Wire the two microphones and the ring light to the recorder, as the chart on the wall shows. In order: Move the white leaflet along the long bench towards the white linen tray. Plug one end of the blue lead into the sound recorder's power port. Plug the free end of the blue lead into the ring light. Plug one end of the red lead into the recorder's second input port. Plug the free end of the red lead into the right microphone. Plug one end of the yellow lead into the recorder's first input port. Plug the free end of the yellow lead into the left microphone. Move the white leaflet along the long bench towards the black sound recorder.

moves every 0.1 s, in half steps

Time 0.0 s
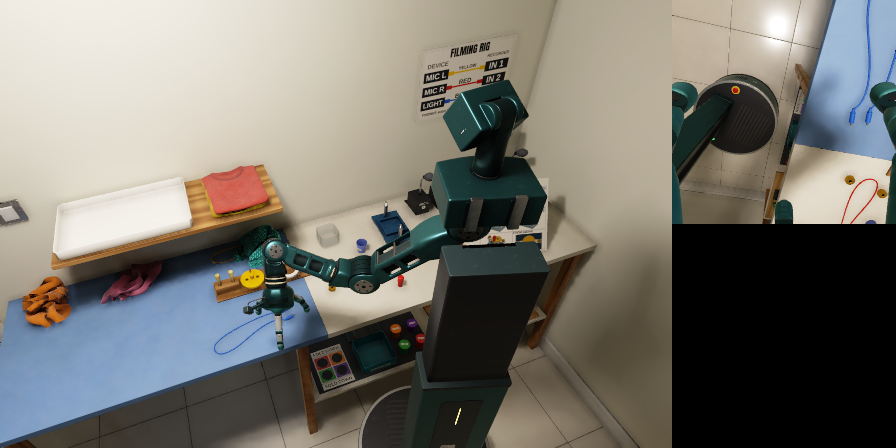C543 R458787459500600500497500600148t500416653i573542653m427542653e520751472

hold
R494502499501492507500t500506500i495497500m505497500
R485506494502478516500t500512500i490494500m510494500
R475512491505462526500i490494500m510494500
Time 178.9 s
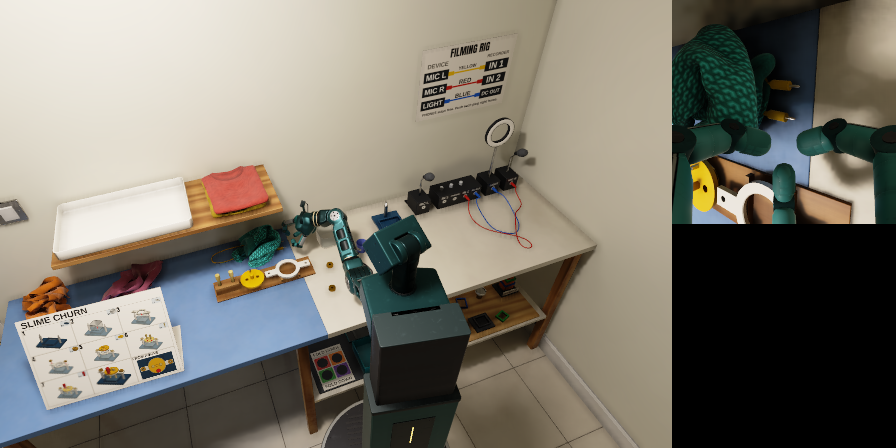C543 R452830593441579513577561482024t500480636i517510636m482510636e519816523

hold
hold
R495522507500498500500t500498500i502501500m498501500
R489542511500494500500t500497500i503502500
R485548514500492500500
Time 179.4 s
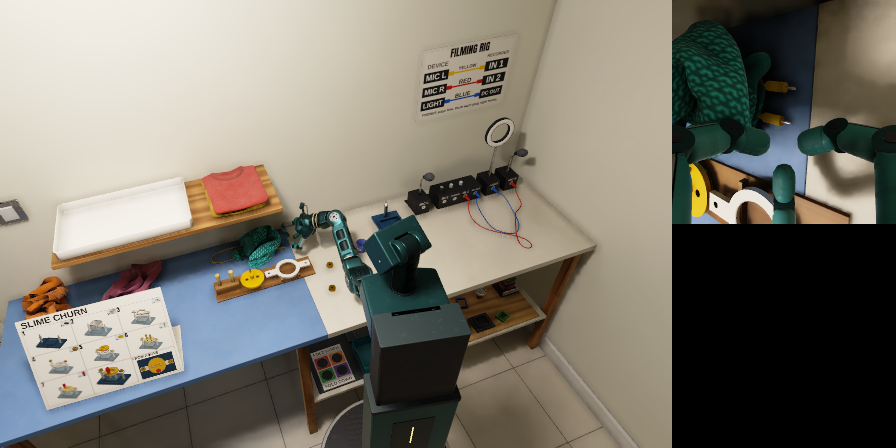C543 R451835595440579512578561484027t500478636i519511636m481511636e518814523

R485546514500492500500
R489538511500494500500
R493526508
R497512502
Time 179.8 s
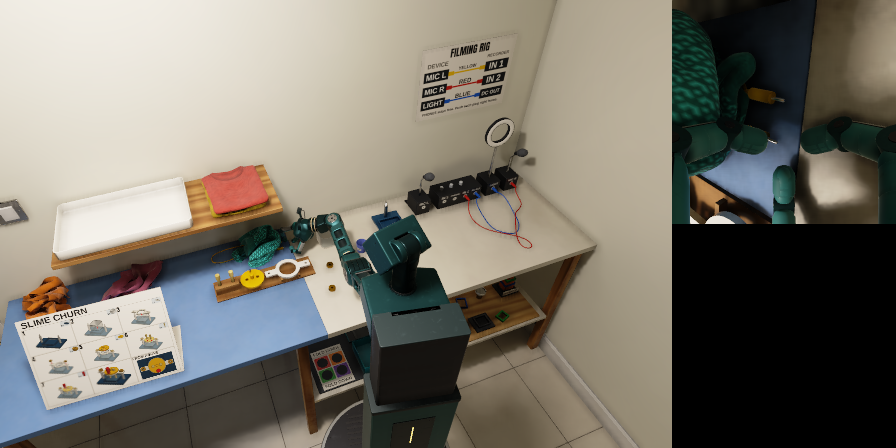C543 R449843597440579509578561487030t500477636i520512636m480511636e517808526

hold
R500502500
hold
R500500500500498500500
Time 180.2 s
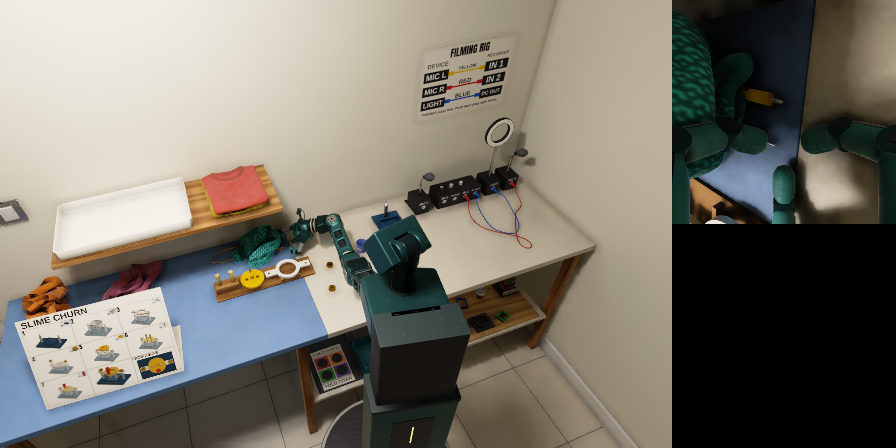C543 R448844597440579509578561487030t500477636i520512636m480511636e517808526

hold
hold
R500500500
R496500498
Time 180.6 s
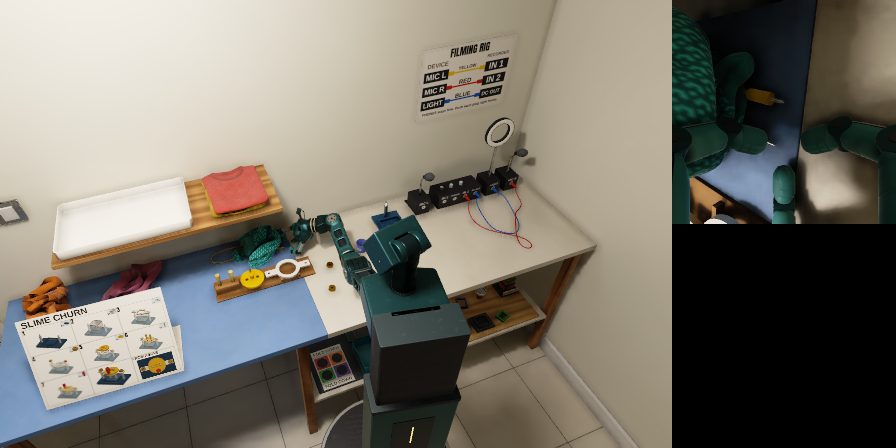C543 R448844597440579509579561488030t500477636i520512636m480511636e517808527

R492500499
R490502497
R489500496
R489500496
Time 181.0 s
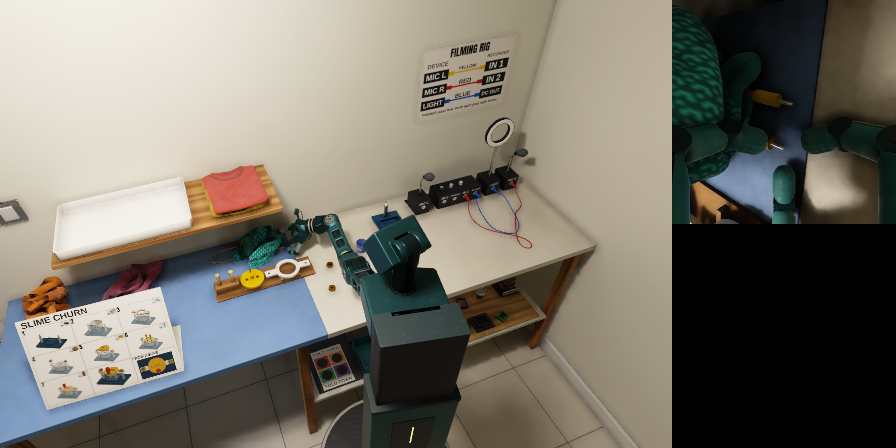C543 R446844596440579509579561488030t500477636i520512636m480511636e516808527

R490500497
R490500497
R490500497
R489500496
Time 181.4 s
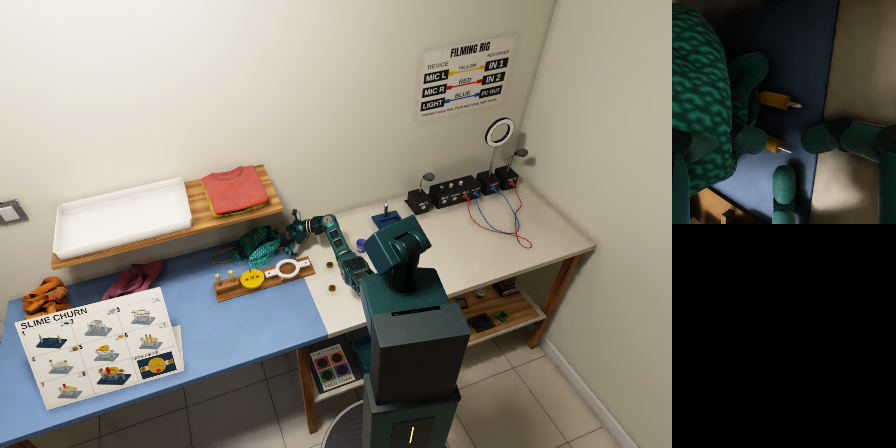C543 R444844596440579509579561488030t500477636i520512636m480511636e515807526

R490500497
R494500499
hold
hold
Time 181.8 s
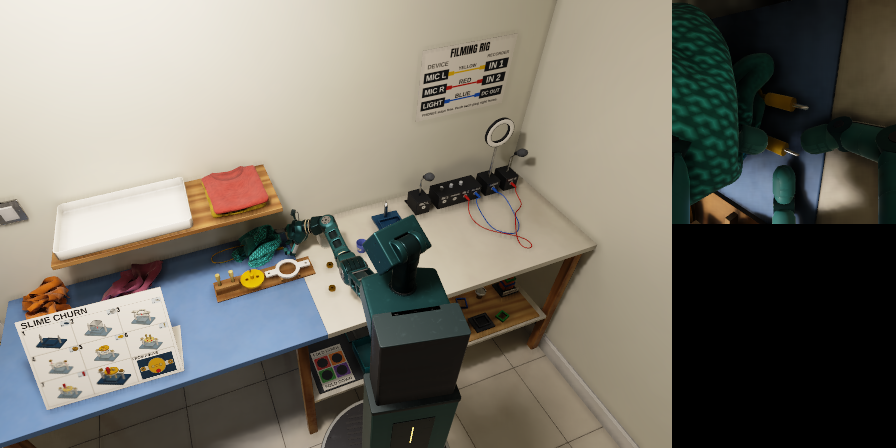C543 R443844595440579509579561488030t500477636i520512636m480511636e514807526

R490500497
R482500494
R478502492
R479504493t500504500i498499500m502499500
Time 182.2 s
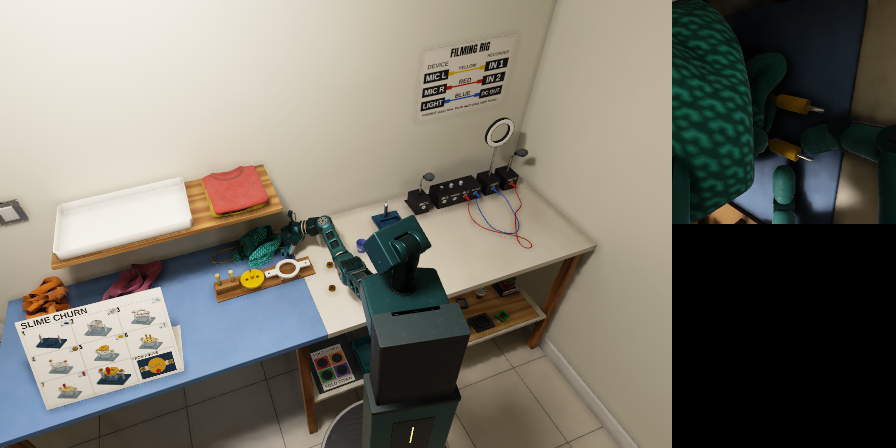C543 R439845594440579509579561488030t500477636i520512636m480511636e512807526

R486508495t500506500i496498500m504498500
R496510498
R500510500t500504500i496498500m504498500
R500510500500500500500t500503500i496498500m504498500
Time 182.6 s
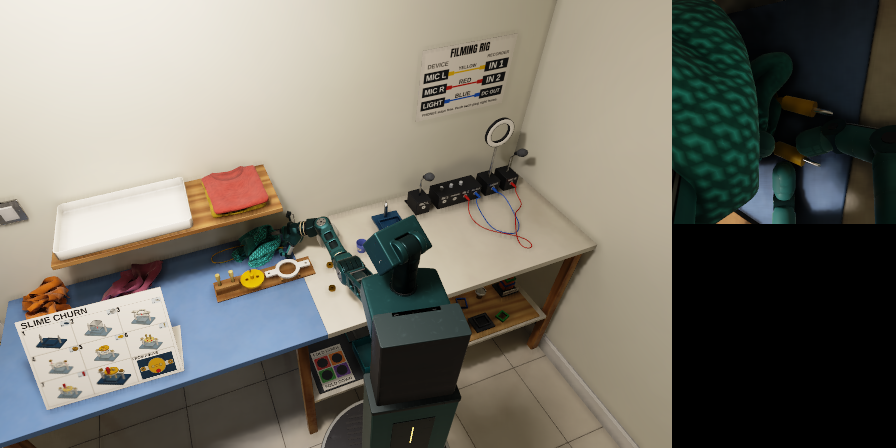C543 R438845594440579509579561488020t500483636i516509636m484509636e511806526

Rt500503500i496498500m504498500
Rt500504500i496498500m504498500
Rt500504500i496498500m504498500
Rt500504500i501500500m499500500
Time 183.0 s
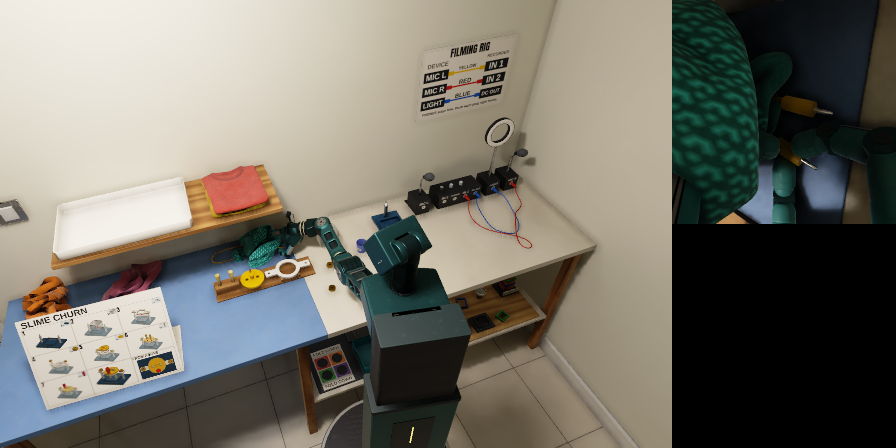C543 R438845594440579509579561488012t500488636i513508637m487508637e511806526

Rt500504500
Rt500504500
Rt500504500
Rt500504500
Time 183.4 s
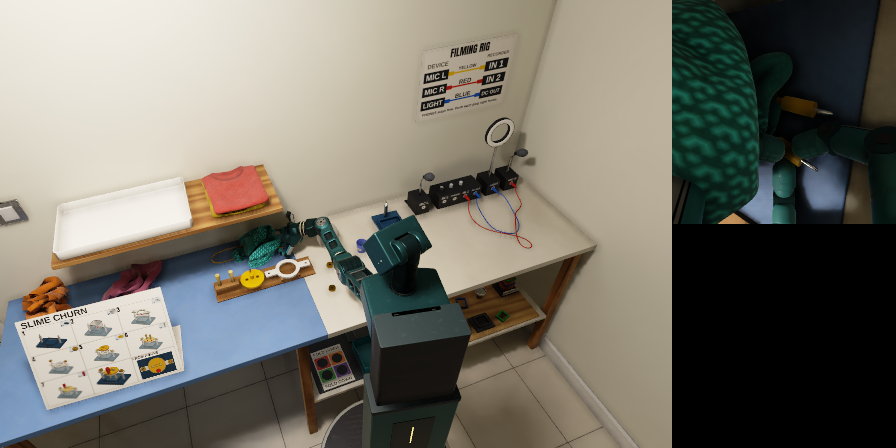C543 R438845594440579509579561488010t500491636i514508636m487508636e511806526

Rt500500499i499499499m501499499
Rt500502498i496498498m504498498
hold
hold
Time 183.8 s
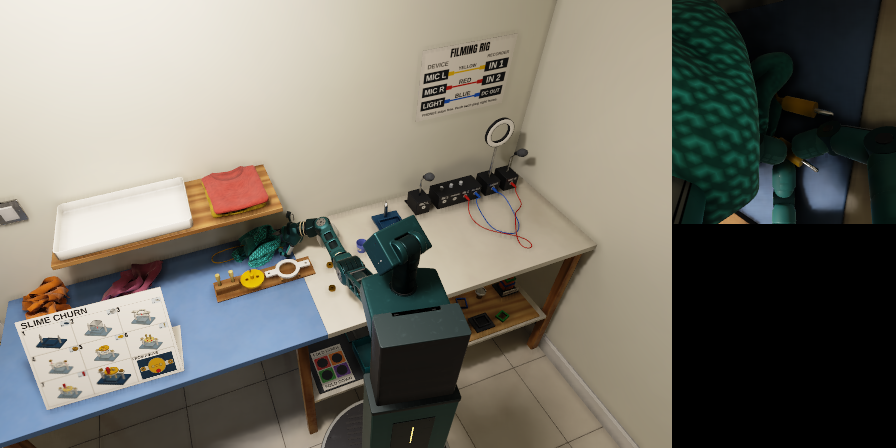C543 R438845594440579509578561488009t500493635i514508636m487508636e511806526

R511502504
R523496507i496498498
R537488512
R543474512
